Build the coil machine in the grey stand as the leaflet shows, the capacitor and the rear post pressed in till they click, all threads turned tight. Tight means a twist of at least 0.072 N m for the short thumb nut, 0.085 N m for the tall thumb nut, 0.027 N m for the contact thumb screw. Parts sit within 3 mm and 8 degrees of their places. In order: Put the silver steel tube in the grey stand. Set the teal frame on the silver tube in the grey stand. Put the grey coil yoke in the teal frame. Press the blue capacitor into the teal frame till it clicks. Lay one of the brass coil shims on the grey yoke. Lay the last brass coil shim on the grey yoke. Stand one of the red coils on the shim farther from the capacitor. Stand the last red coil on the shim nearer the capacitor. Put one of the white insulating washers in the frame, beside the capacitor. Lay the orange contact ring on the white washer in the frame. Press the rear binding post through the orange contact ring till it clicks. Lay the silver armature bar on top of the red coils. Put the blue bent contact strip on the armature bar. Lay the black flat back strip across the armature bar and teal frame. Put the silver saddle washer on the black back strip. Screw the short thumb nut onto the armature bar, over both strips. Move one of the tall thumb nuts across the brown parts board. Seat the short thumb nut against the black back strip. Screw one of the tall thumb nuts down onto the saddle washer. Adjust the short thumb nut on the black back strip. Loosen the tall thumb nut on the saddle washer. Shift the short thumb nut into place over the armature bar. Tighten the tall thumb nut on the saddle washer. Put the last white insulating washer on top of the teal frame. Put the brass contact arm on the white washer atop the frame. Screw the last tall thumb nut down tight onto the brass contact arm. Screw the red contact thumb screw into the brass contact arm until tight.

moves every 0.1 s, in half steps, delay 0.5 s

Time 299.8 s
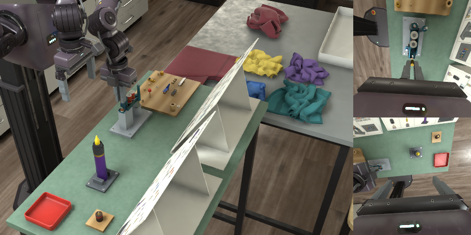C540 R435683504500600500456500410110e360616513 L456727548500600500590500456009e459635621

L499510503
L499510503
L499508503
L499506503
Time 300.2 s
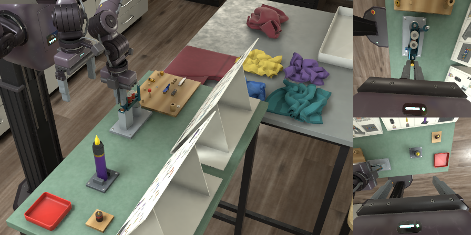C540 R435683504500600500456500410110e360616513 L456730548500600500590500456009e460637620

L499504504
L499504504
L499508504
L499498503
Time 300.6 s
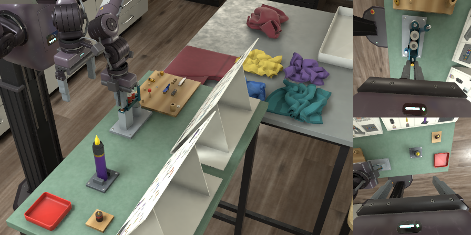C540 R435683504500600500456500410110e360616513 L456732548500600500590500456009e460638620

hold
L499494503
hold
hold
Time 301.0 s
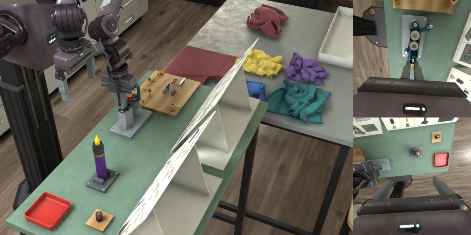C540 R435683504500600500456500410110e359615513 L456733548500600500590500456009e460638620

hold
hold
hold
L499500503
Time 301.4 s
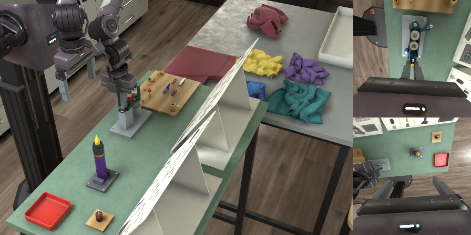C540 R435683504500600500456500410110e360616513 L456733548500600500590500456009e460638620

L499504503
L499506503499500503500
L499506503
L501504504
L499502504
hold
L499502504
hold
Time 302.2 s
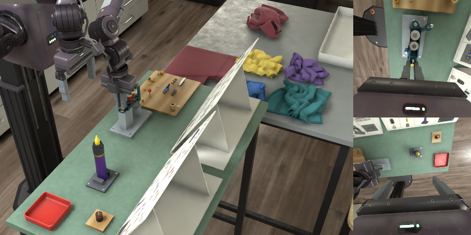C540 R435683504500600500456500410110e360616513 L456734548500600500590500456009e461639620

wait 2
L499506503
L499508503
L499510503
L499512504
L499516504
L499518504
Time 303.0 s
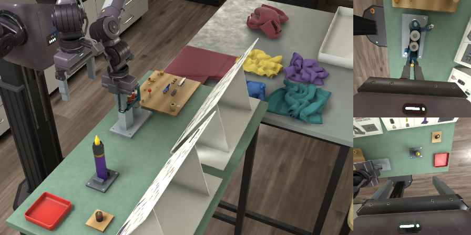C540 R435683504500600500456500410110e360616513 L456735548499600499590500456009e461639620

L501518504
hold
L501518504
hold
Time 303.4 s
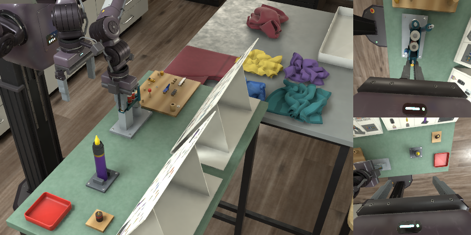C540 R434683504500600500456500410110e360616513 L456735548499600499590500456009e461640619

hold
hold
L501500502
hold
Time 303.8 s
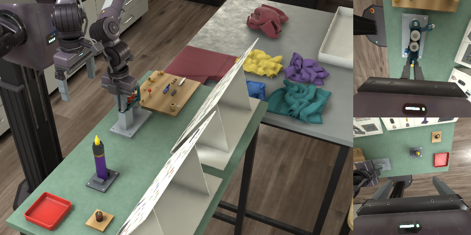C540 R434683504500600500456500410110e360616513 L456735548499600499590500456009e461640619

hold
hold
L499498503500500500500
hold
hold
